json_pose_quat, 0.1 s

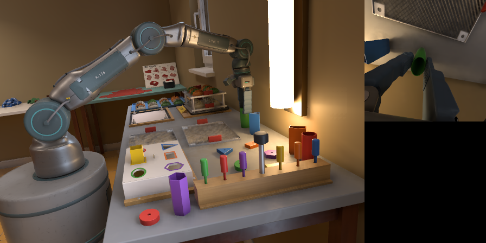R 756 34 71, 0 0 -100, 24 97 0, 28. Base. Camera 197 -886 336, 28 92 -26, 94 -32 -11
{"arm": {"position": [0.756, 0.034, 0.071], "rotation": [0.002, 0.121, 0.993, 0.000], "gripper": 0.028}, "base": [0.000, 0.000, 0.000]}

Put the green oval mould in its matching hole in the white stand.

{"arm": {"position": [0.756, 0.033, 0.075], "gripper": 0.022}}
